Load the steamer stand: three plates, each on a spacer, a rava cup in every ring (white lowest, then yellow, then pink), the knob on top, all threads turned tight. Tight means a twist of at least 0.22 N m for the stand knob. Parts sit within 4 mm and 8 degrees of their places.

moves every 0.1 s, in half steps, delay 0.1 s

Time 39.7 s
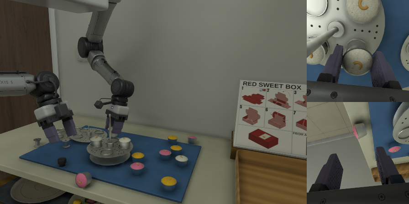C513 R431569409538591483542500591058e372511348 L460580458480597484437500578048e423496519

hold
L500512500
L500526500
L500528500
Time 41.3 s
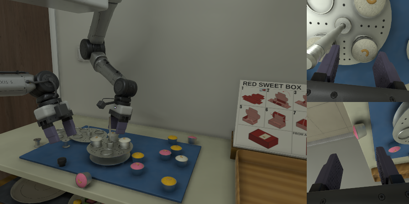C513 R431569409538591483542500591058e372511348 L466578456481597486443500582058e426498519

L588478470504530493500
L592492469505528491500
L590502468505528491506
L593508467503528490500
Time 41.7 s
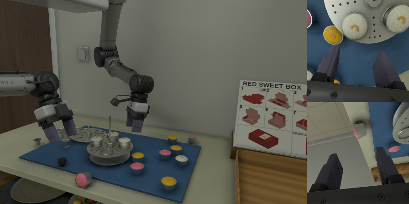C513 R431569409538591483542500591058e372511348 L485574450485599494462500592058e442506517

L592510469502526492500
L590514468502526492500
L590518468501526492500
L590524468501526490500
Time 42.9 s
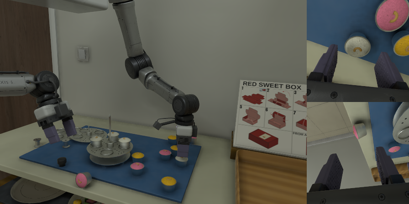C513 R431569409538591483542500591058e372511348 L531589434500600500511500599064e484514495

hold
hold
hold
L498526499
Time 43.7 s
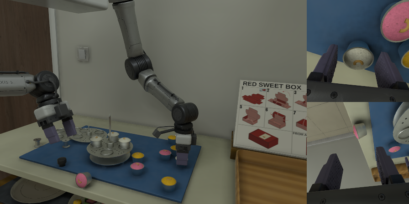C513 R431569409538591483542500591058e372511348 L530599434500600500511500599064e484515490

hold
hold
L502498501500500500483
hold
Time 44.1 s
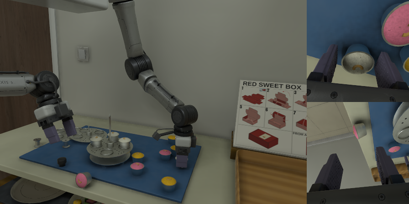C513 R431569409538591483542500591058e372511348 L530600434500600500511500599064e484515490

hold
hold
hold
hold
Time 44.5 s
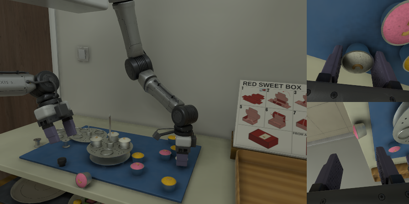C513 R431569409538591483542500591058e372511348 L530599434500600500511500599048e484515490

L500500500500500500497
hold
L498496499
L496476499
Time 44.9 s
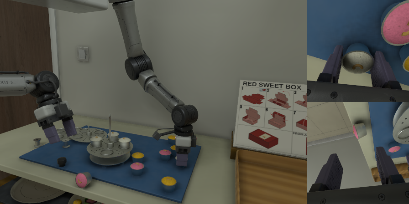C513 R431569409538591483542500591058e372511348 L530599434500600500511500599048e484515490

L488452498500504500500e496494530
L468432500500516500500e493490548
L446426499500528500500
L427432497500534500500
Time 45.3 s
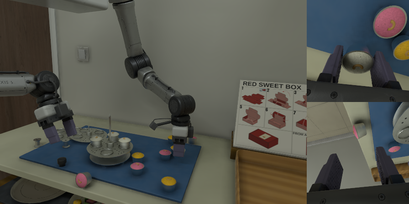C513 R431569409538591483542500591058e372511348 L526588434500600500519500598048e483514496

L417444496500538500500
L411458496502538501500
L404466496502538501500
L401474495499538502500
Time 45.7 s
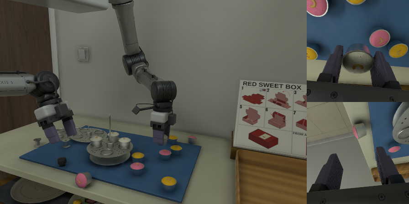C513 R431569409538591483542500591058e372511348 L508577433500600500544500590048e478512506

L402482497499538502500
L404490496500538500500
L403494494500538500500
L405500494500538500500
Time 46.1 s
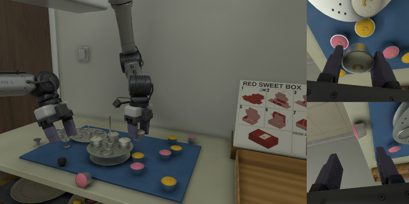C513 R431569409538591483542500591058e372511348 L487573432500600500568500573048e473511511

L408506497500538500500
L417514496499538502500
L423524496499536502500
L442532498500528500500
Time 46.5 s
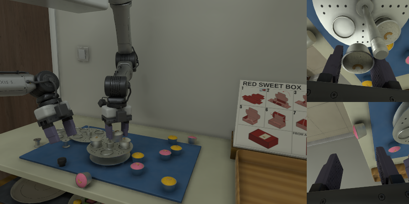C513 R431569409538591483542500591058e372511348 L467575431500600500586500551048e468511511

L462536500500518500500
L484524499500508500500
hold
hold
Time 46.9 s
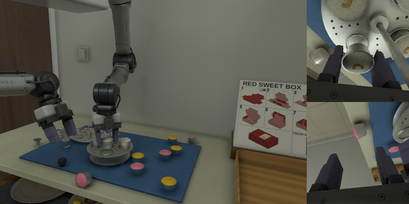C513 R431569409538591483542500591058e372511348 L460581431500600500591500541048e466512509

hold
L500512500
L500526500
L500530500
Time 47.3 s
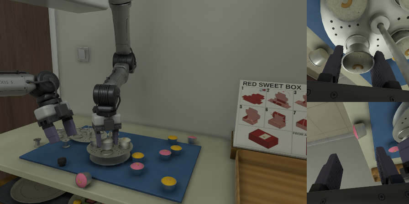C513 R431569409538591483542500591058e372511348 L460583431500600500591500541048e466512509

L500524500500502500510
L500514500
L500504500
hold
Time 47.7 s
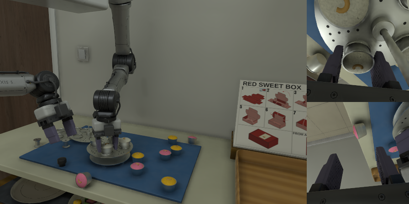C513 R431569409538591483542500591058e372511348 L460587431500600500592500540048e466513507

hold
hold
R497500501499500502500 L500496500
R487502515503504509500 L500474500e508496509
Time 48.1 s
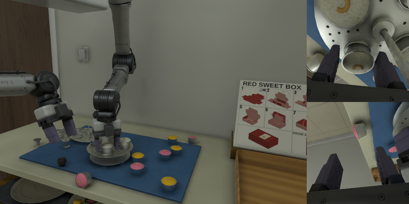C513 R431569409537591483542500591058e372511348 L460587431500600500592500540058e466513507

R474506529508510515500 L499446502e510492516
R461508542512516523500 L498420508502498501500e507490523
R453508548515518526500 L494406511
R448510555517520526500 L491402516505496504500
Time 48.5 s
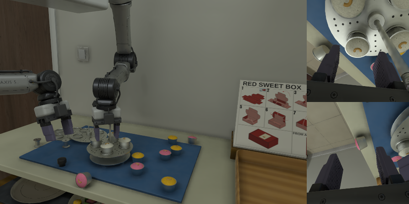C513 R425570416524596486550500587058e370512353 L460574431500600500591500541058e467511510

R445512558519520527500e483504541 L486404525511494506500
R444512562519518527500e484502537 L479408537516490507500
R442512561519518525489e479500537 L472414552518486508500
R441512565522518524500e475498538 L462436570523484512500
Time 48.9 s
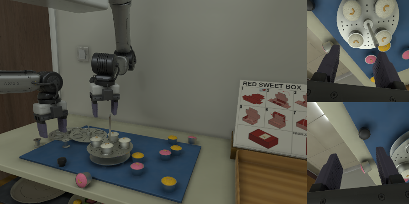C513 R413573428503600497562500579058e366513362 L457553438495600508589500546058e465509515

R440512567522518524500e474496536 L453460586527482515500
R441512565522520524500e476494536 L449488591526482517500
R442512567522520522500e475494532 L447512592524482516483
R443514565525518521500e476492530 L449532591524482516500
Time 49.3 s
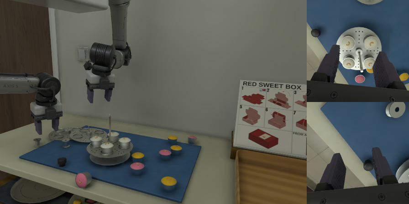C513 R400575442486598514572500569047e361512370 L447547456482595524582500557058e459503524

R443516565525518521500e478492529 L451544585522484518500
R443516564525518521500e479492525 L455552580520484517500
R446516562525518519500e482492524 L456556576518484516500
R448516561526520517500e484492522 L457560572518486516500
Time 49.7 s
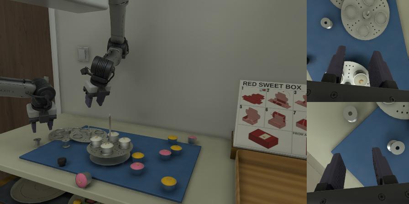C513 R388579456475590535581500558047e356511376 L436557474467587536574500567041e454495535

R451518560526520517500 L461564569518486516500
R455520555529518516500 L462568565516486516500
R460524550527518513500 L462570563515486518500
R469528538522514511500 L466572558515486518500
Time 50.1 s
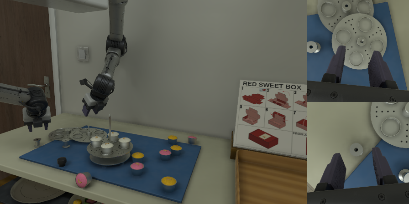C513 R376584470471576558589500545047e353509382 L427573491451576543566500575041e451491538

R478528529516510507500 L470574553513486517500
R489518513 L477564539510488514500
L486548523506492508500
L492526510
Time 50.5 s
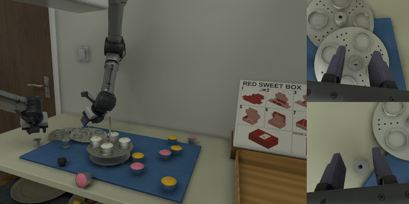C513 R373588474471571564591500541047e354510384 L421587500440567544559500581041e449495534

L499508504
hold
hold
R498530499
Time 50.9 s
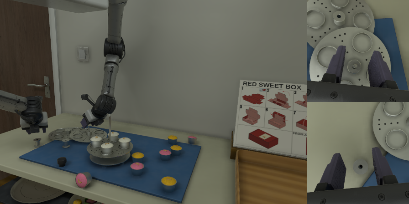C513 R373588474471571564591500541047e354510384 L421588500440567544559500581041e449495533

R498558499
R501554498
R501538498
R499520497500500500500
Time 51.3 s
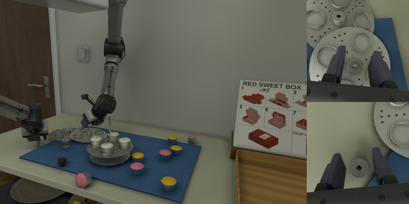C513 R373597474471571564591500541047e359512387 L421588500440567544559500581041e449495533

hold
hold
R500500500500500500480
Re506504496
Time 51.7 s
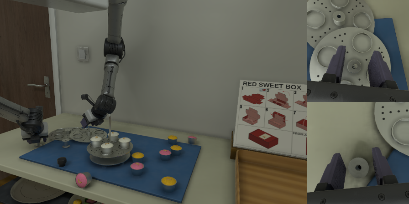C513 R373599474471571565591500541047e361512388 L421588500440567544559500581041e449495533

hold
hold
hold
hold
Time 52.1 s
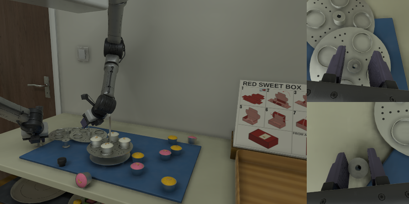C513 R373599474471571565591500541031e362513387 L421588500440567544559500581041e449495533

hold
R500496500
R501490498500500500496
R503476499
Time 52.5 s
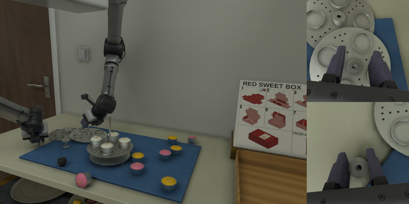C513 R373598474472571565591500541030e361513387 L421588500440567544559500581041e449495533

R509462497500504500500
R524442491500512500500
R541428484500518500500
R557426479500524500500
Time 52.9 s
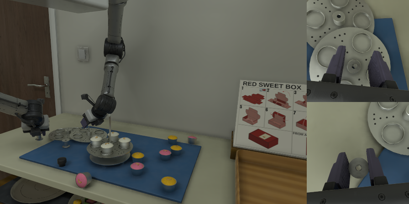C513 R377588472475571566594500535030e356511384 L421588500440567544559500581041e449495533

R568432478500526500500e473488474
R574438474500528500500e482490477
R579444471500528500500
R582448468502528501500
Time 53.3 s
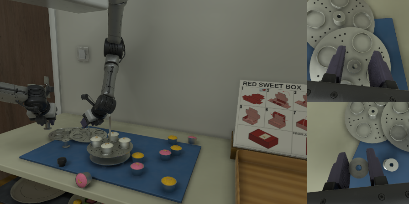C513 R392574467488571569599500516030e350508378 L421588500440567544559500581041e449495534

R584452469502528501500
R585454467500528500500
R586456467501528498500
R588460468501528498500e509506505
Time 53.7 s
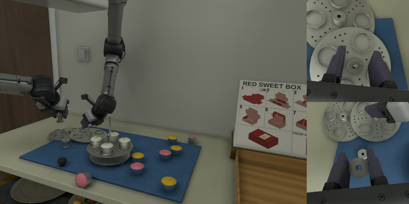C513 R412562459505570571600500493030e348507378 L421588500440567544559500581041e449495533

R589462466500528500500e514508509
R590464464498530499500e516508516 L500500500
R590466464498530499500
R590468464500530500500
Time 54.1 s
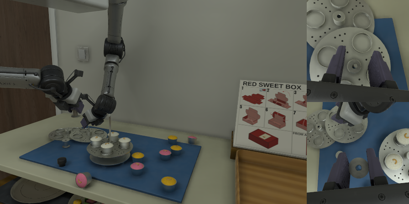C513 R429555452518571568597500474030e350508379 L421588500440567544559500581041e449495533

R592470463500532500500
R590472464500534500500e527512532
R585476467500532500500e527510532
R571484470500528500500e524506531
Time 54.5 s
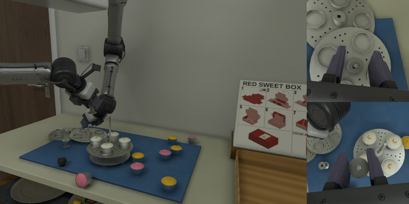C513 R448549444533571562588500452030e356511386 L421588500440567544559500581041e449495533

R552490477500522500500e517504525
R527498488498512499500
hold
hold
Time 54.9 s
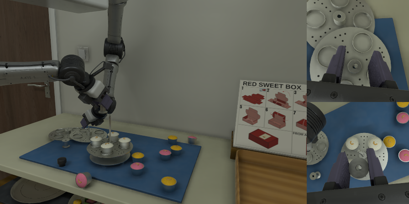C513 R458547440541571557581500441030e360512391 L421588500440567544559500581041e449495533

hold
hold
hold
hold
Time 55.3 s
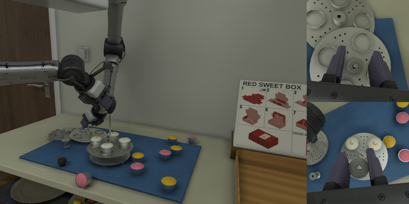C513 R458547440541571557581500441030e360512391 L421588500440567544559500581041e449495533

hold
hold
R513504519
R524506537
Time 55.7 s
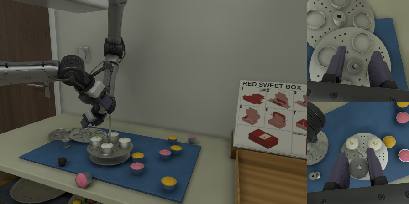C513 R458548442541571557581500441030e361512392 L421588500440567544559500581041e449495533

R526506538
R518504523
R508502509
hold
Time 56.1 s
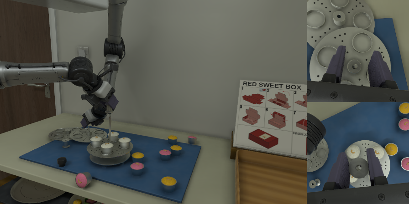C513 R462549447541571557581500441030e365512397 L421588500440567544559500581041e449495533

hold
R500500500
hold
R500504500
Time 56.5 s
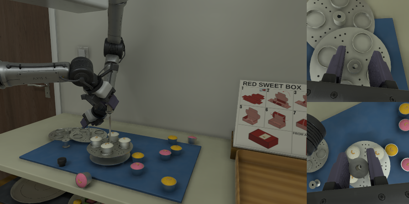C513 R462549447541571557581500441030e365512397 L421588500440567544559500581041e449495533

R500508500
R500510500
R500512500
R500512500
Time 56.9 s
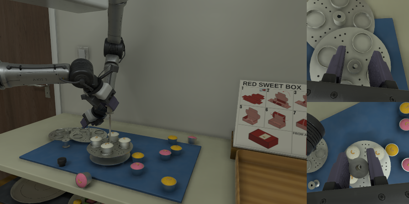C513 R462550448541571557581500441030e365512397 L421588500440567544559500581041e449495533

R499512502497502503500
R501510504494502506500
R501508503494500504500
R504508501
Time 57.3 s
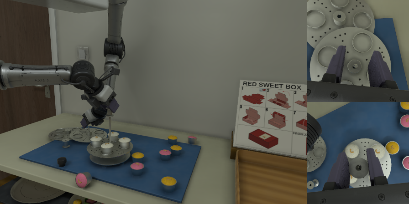C513 R463553448540574554580500441030e366512399 L421588500440567544559500581041e449495533

R502506501
R497502503
R497502503503500497500
R498504499508500494500
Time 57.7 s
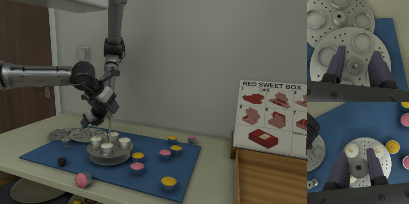C513 R463554448540574554581500441030e366512399 L421588500440567544559500581041e449495533

R499506497508500496500e499504477
R498510499
R500508500
hold
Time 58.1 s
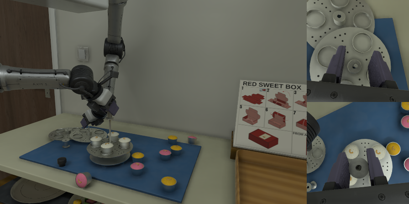C513 R462555447542571557581500441030e366513396 L421588500440567544559500581041e449495533

hold
R500506500
R500540500
R500578500 L500504500
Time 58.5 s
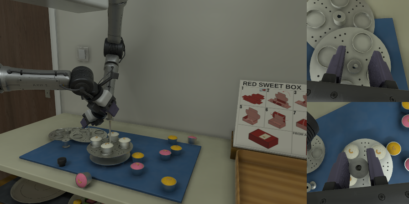C513 R462557447542571557581500441030e366513395 L421588500440567544559500581041e449495533

R500596500 L501522498
R499594502e532512479 L503542499
R497568501e527510481 L503542499
R498538499e513506492 L500530500
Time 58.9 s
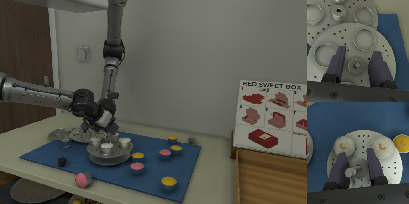C513 R462577447542571557581500441030e371515392 L421594500440567544559500581041e449498530

R500516500e504502499 L497514501
Re502500501
L502500501
R500500500500500500511 L502500501500500500482
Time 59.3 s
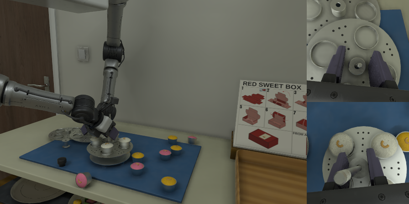C513 R462580447542571557581500441030e374516391 L421597500440567544559500581041e449500528

hold
L500500500
hold
hold
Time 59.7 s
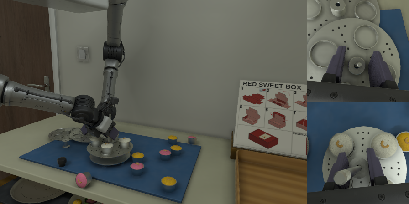C513 R462580447542571557581500441032e374516391 L421597500440567544559500581039e449500528

hold
hold
hold
R498496499 L500500500500500500495
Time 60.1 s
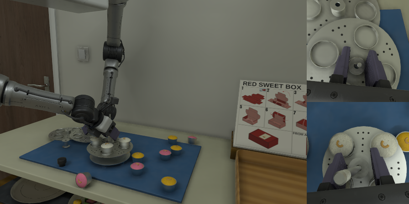C513 R462580447542571557581500441041e374516391 L421597500440567544559500581027e449500528

R492474491
R487448481
R487426470
R489412463500502500500 L500496500
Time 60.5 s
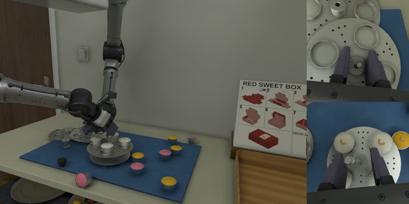C513 R460570444542571557581500441041e367514390 L421597500440567544559500581027e449500528

R497408453501506498500e462490481 L500480500
R505410447500510500500e473492481 L500460500
R523420436500514500500 L500440500
R541436431502516501500 L503424499
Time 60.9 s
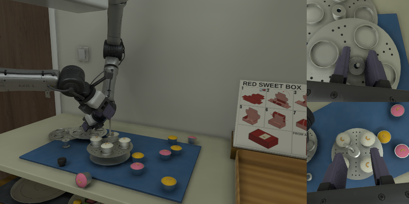C513 R460552434545571554577500436041e361513387 L421591500440567544559500581027e449498531

R562466428500518500500 L508414488500494500500
R578492429500520500522 L517408474500486500500
R586518438500520500500e564520491 L527412456500478500500
R587534446501520498500e566518490 L535422444500474500500
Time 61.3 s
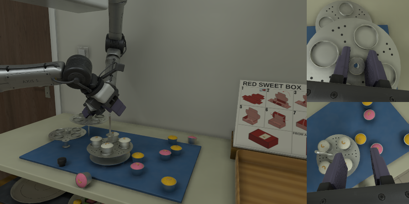C513 R474547419552571548568500427042e367515386 L424572496437567539553500585027e450490540

R586548450501518498500 L541430433501472498500
R581556457500516500500 L546438429501470498500
R580562461498516499500 L548444423498470499500
R577566464498516499500 L549450421498470499500
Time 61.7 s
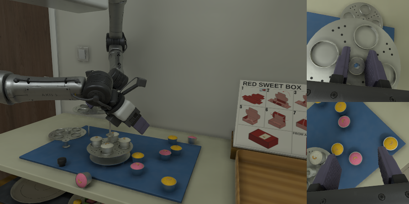C513 R492558409558570541558501418063e382518385 L433557481431568525534499594027e450488541

R574570467500518500500e574502499 L551456420499468497500
R573572471500516500500e579500496 L555460417501468498500e520532471
R570576472498516499500e580496499 L555468415501468498500e534536467
R564578477498516499500e583492498 L558474414499466497500e543536466
